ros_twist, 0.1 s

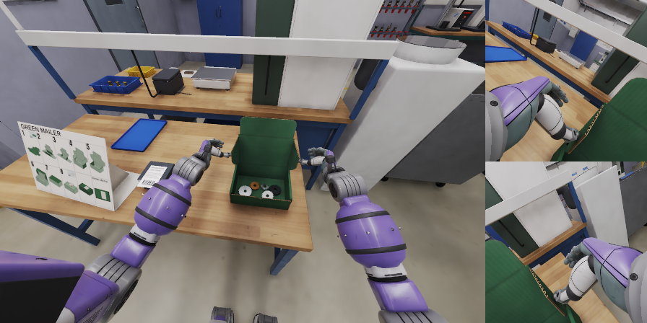R 563 -177 180, 59 63 -50, 73 -68 0, 59, tips 15 9 124, 21 83 125, 4 83 125, -12 83 122. L 565 142 178, 58 -64 -50, -74 -67 0, 59, tips 16 -9 124, 21 -83 125, 4 -83 126, -13 -84 122. Base. Head 7 47. Camera 93 10 626, 67 9 -73, 13 -99 0

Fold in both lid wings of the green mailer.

right_twist: {linear: {x: 0.010, y: 0.040, z: 0.001}, angular: {x: -0.01, y: 0.00, z: 0.54}}
right_gripper: {position: 0.056}
right_thumb: {thumb_x: -0.005, thumb_y: 0.043, thumb_z: 0.000}
right_index: {index_x: 0.000, index_y: -0.027, index_z: 0.000}
right_middle: {middle_x: 0.000, middle_y: -0.011, middle_z: 0.000}
right_ring: {ring_x: 0.000, ring_y: 0.000, ring_z: 0.000}
left_twist: {linear: {x: 0.011, y: -0.042, z: 0.006}, angular: {x: -0.03, y: -0.03, z: -0.50}}
left_gripper: {position: 0.055}
left_thumb: {thumb_x: -0.006, thumb_y: -0.045, thumb_z: 0.000}
left_index: {index_x: 0.000, index_y: 0.027, index_z: 0.000}
left_middle: {middle_x: 0.000, middle_y: 0.016, middle_z: 0.000}
left_ring: {ring_x: 0.000, ring_y: 0.000, ring_z: 0.000}
cmd_vel: {linear: {x: 0.000, y: 0.000}, angular: {z: 0.00}}
head: {pan: 0.00, tilt: 0.00}
